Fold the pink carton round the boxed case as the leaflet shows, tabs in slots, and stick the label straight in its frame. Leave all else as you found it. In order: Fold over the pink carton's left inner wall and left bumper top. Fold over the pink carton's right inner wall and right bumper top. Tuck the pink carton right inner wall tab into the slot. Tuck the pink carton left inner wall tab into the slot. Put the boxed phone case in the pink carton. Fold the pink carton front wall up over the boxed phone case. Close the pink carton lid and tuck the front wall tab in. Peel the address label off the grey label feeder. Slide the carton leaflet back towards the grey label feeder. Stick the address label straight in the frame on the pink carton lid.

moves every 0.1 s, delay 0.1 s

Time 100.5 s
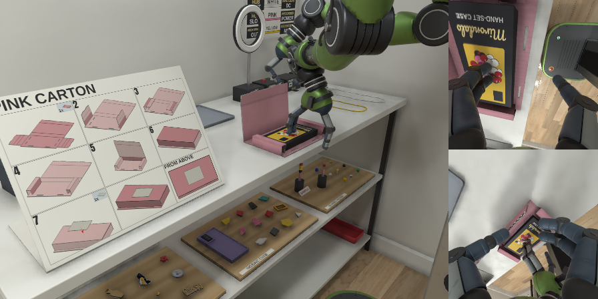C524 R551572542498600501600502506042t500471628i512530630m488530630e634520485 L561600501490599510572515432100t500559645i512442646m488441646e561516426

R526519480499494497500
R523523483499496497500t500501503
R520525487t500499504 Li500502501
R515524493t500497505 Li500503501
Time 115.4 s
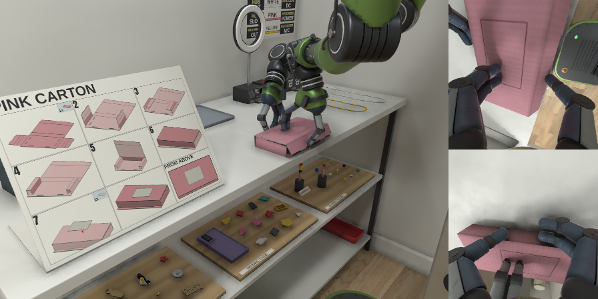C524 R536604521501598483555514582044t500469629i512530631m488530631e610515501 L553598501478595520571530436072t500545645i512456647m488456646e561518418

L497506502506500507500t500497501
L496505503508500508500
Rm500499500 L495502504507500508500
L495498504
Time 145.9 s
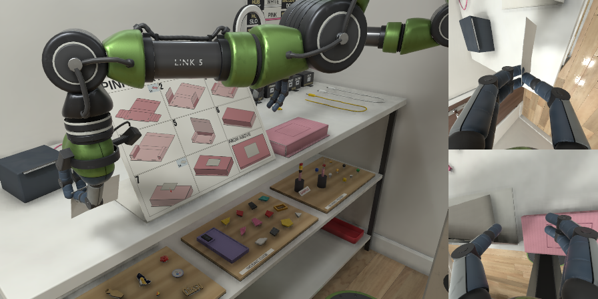C524 R528577505464593500567526570072t500455645i512544647m488544647e638520483 L443576375458582540559558444000t500506644i512493648m488495646e537516391

hold
hold
L502499500t500490496i500515492
hold
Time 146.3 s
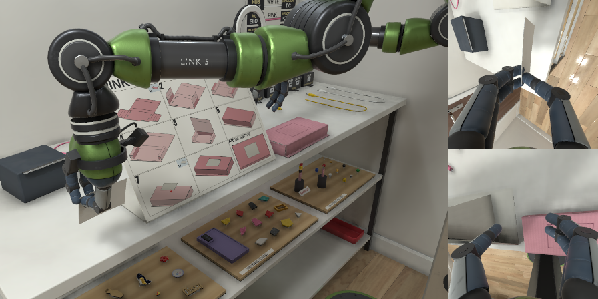C524 R527577505464593500567526570072t500455645i512544647m488544647e638520483 L445576374460583539560556443000t500506644i512493648m488495646e538516392

hold
R500499498 L503499501
R498499496 L505500502499500500500
R496499494 L509501505499500499500
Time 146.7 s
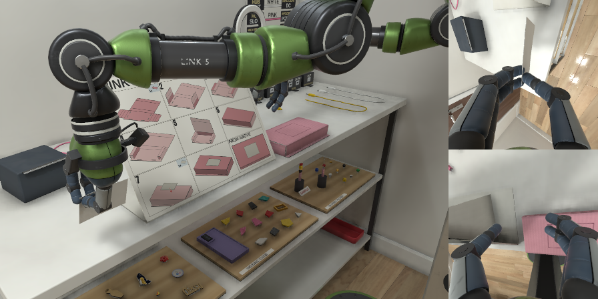C524 R527577504464593500567526570072t500455645i512544647m488544647e638520483 L445576374460583539560556443000t500506644i512494647m488495646e539516392

R493499492 L512502507498500498500
R489499488 L516503510498500498500
R484500483 L519504512497500497500
R479500478 L522505514497500497500
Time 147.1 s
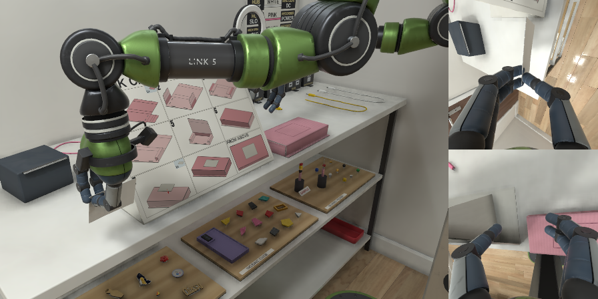C524 R524577501464593500567526570072t500455645i512544647m488544647e636520484 L450577377462585536561553441000t500506644i512494647m488495646e542517394

R476499474 L524506515497501497500
R475499473 L524506515497501496500
R474499472 L524506515496500496500
R474499472 L524506515496500496500
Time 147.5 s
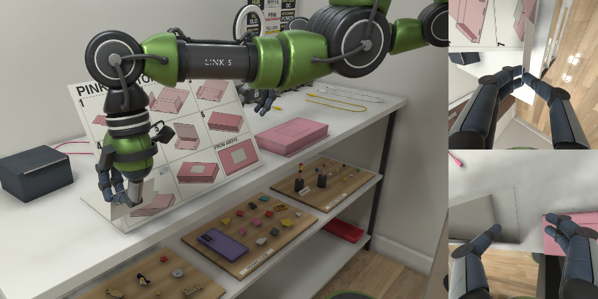C524 R515577492464593500567526570071t500455645i512544647m488544647e631520485 L457580382466588533563548439000t500506644i512494647m488495646e548519397

R474499472 L525506515496500496500
R475499473 L525506515497500497500
R475499473 L524506515497500497500
R475499473 L524506515497500497500
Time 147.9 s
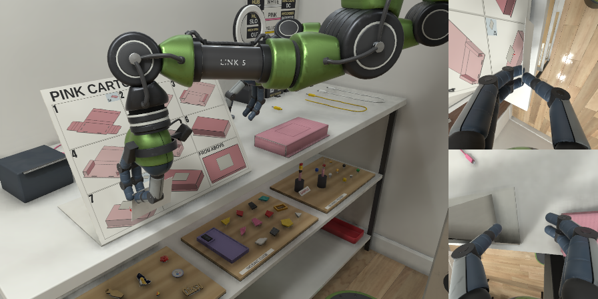C524 R507577483464593500567526570071t500455645i512544647m488544647e624519486 L465582387469590530565543437000t500506644i512494647m488495646e555520399

R475499473 L524506515497500496500
R474499472t500499501 L524506515497500496500
R475499473 L523505514497500497500
R477499475t500499500 L520505513497500497500t500490496i500515491m500513493
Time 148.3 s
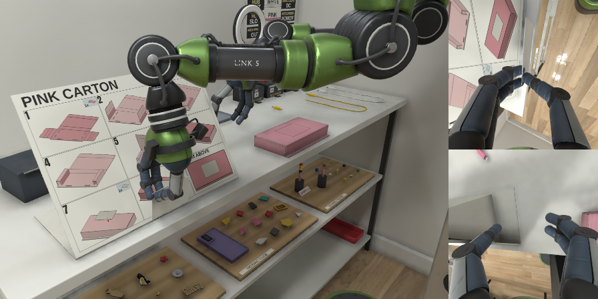C524 R498577474464593500567526570072t500455646i512544647m488544647e616518485 L472584392473593526567538436000t500506644i512494647m488495646e561520400

R480499479 L517504511
R485499483 L513503508498500498500
R490499488 L510502505
R494498493
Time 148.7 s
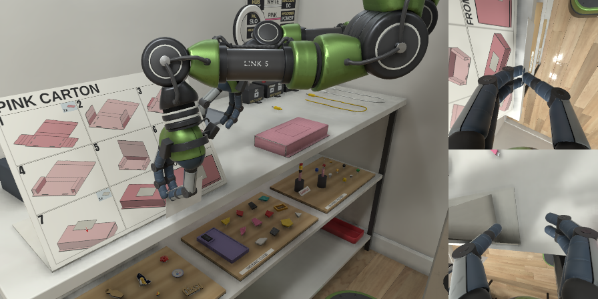C524 R492577468464593500567526570072t500455646i512544647m488544647e610517484 L476586395475594524568535435000t500506644i512494646m488495646e564520401

R498499497 L504500502
hold
hold
hold
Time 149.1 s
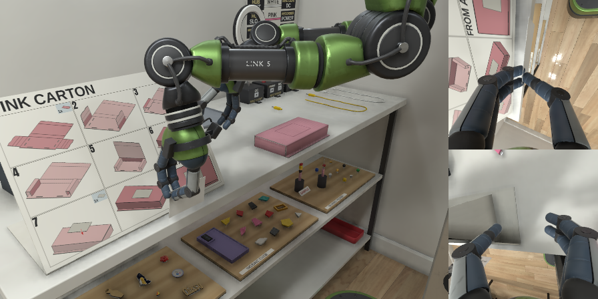C524 R491577467464593500567526570072t500455646i512544647m488544647e609517484 L477586396475594524568534435000t500506644i512494646m488495646e565520401

hold
R507499506 L508500507499500499500
R514499513 L517500515
R526499525 L530501527498500498500
R536499534 L540502537498500498500
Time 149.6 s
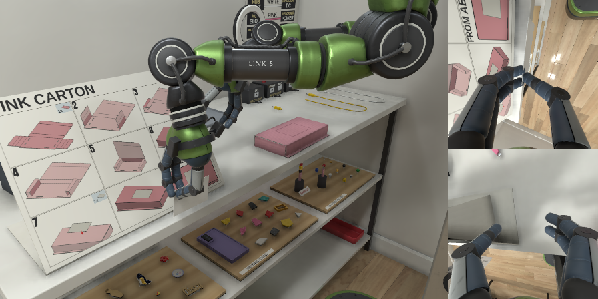C524 R493577470464593500567526570072t500454646i512544647m488544647e610517484 L480586398476594523568533435000t500506644i512494646m488495646e566520401

R542499540 L547502544498501498500
R544499543 L548501547
R545500544 L548499548
R545500544 L548498549
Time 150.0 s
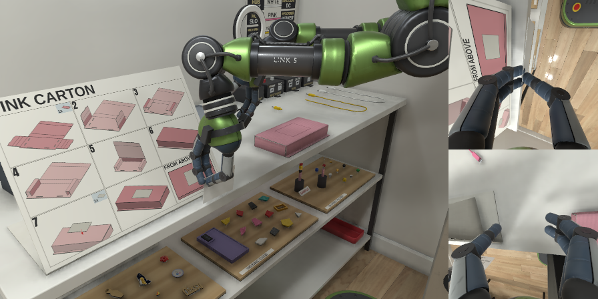C524 R508577485464593500567526570072t500454646i512544647m488544647e625520486 L496587415478595520568530433000t500506644i512494646m488495646e580518397

R544500543501500500500 L548497549501500500500
R544500543 L547496549502500500500
R544500543 L545493550504500502500
R545499543 L543490552506500504500
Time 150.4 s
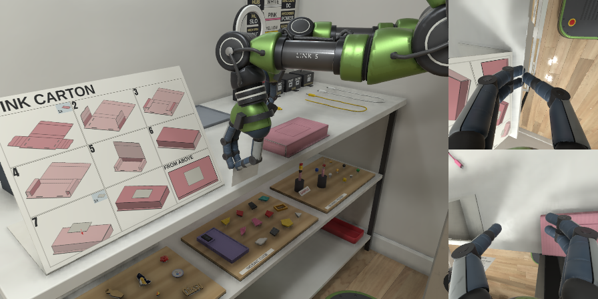C524 R522577499463593500567526570072t500454646i512544647m488544647e636520484 L510586431477595521568531434000t500506644i512494646m488495646e585516387

R545499544 L541487553508500507500
R545500544 L540485554510500508500
R544500543 L539484554511500509500
R544500543 L538484555512500509500
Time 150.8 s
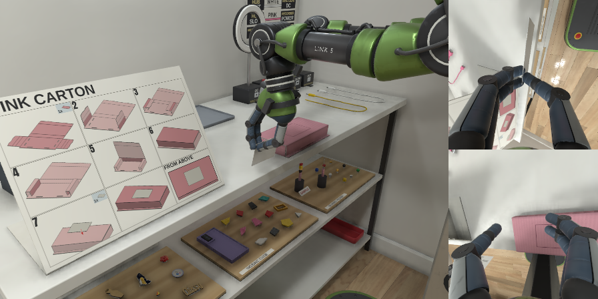C524 R536577514463593500567526570072t500454646i512544647m488544647e641520480 L523581449468590528565543437000t500506644i512494646m488495646e581515376

R545502540499500498500 L536487556512500510500
R547506537498499498500 L535492558512500511500
R549512530496498496500 L533497560512499512500
R552518523493497494500 L532501562513499513500
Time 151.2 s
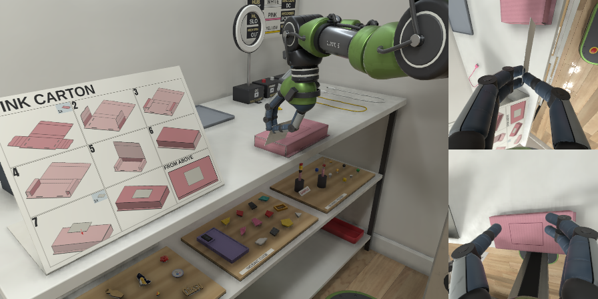C524 R551578526464593497566527570072t500454646i512544647m488544647e641519477 L533578467457582538559558443000t500506644i512494646m488495646e570516373

R553522517492496493500 L532503562513499514500
R554524515490496493500 L532504563514499514500
R555525513490496492500 L532504562513498514500
R553525512490496492500 L530504560513498513500
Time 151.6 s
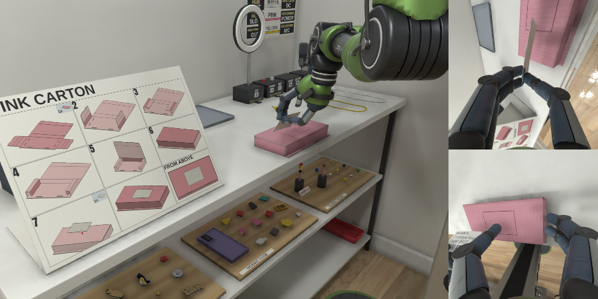C524 R566585531470595488565529570072t500454646i512544647m488544647e638520478 L541579485445569546550572452000t500506644i512494646m488495646e563518380

R545521509492496493500 L526502551511499511500
R534516507494497495500 L520502538508500508500
R521510504496498496500 L513501523505500505500
L507500511503500503500
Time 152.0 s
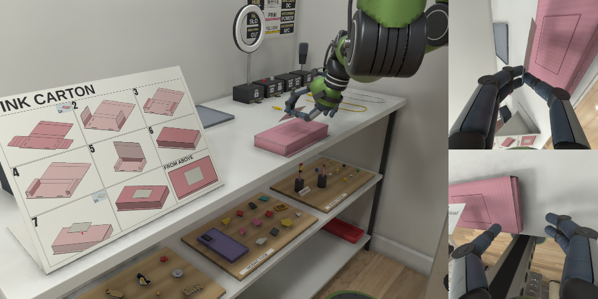C524 R581592535477595478564532570072t500454646i512544647m488544647e635520482 L549580502436556552541583462000t500506644i512495646m488495646e562520396

R504501500
L501499501
hold
hold
